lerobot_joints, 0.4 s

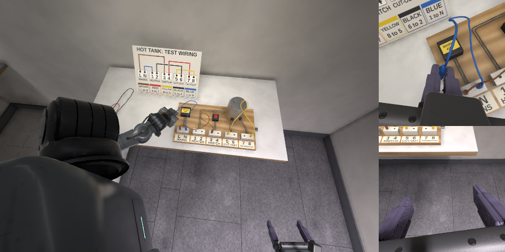R joints 34 48 -60 100 -35 -7 -143, 494 -101 1062, 33 68 -65, 94 -32 14, 94. L joints -44 9 21 118 13 -43 12, 257 532 997, 47 53 -71, 53 -81 -26, 10. Torso joints 657. Base. Head 71 63. Camera 181 60 1770, 15 43 -89, 95 -33 0
{"right_j1.pos": 34.4, "right_j2.pos": 48.4, "right_j3.pos": -60.4, "right_j4.pos": 100.3, "right_j5.pos": -35.3, "right_j6.pos": -6.7, "right_j7.pos": -143.0, "right_grip.pos": 100, "left_j1.pos": -43.8, "left_j2.pos": 8.6, "left_j3.pos": 21.3, "left_j4.pos": 118.0, "left_j5.pos": 12.8, "left_j6.pos": -42.8, "left_j7.pos": 11.7, "left_grip.pos": 11, "t1.pos": 656.9, "forward.pos": 0.0, "left.pos": 0.0, "turn_left.pos": 0.0, "pan.pos": 70.9, "tilt.pos": 62.9}

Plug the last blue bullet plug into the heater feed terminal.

{"right_j1.pos": 34.4, "right_j2.pos": 48.4, "right_j3.pos": -60.4, "right_j4.pos": 100.3, "right_j5.pos": -35.3, "right_j6.pos": -6.7, "right_j7.pos": -143.0, "right_grip.pos": 100, "left_j1.pos": -30.8, "left_j2.pos": -3.6, "left_j3.pos": 8.7, "left_j4.pos": 106.9, "left_j5.pos": 34.4, "left_j6.pos": -19.9, "left_j7.pos": 7.1, "left_grip.pos": 0, "t1.pos": 657.0, "forward.pos": -0.1, "left.pos": -0.1, "turn_left.pos": 0.0, "pan.pos": 70.8, "tilt.pos": 63.0}
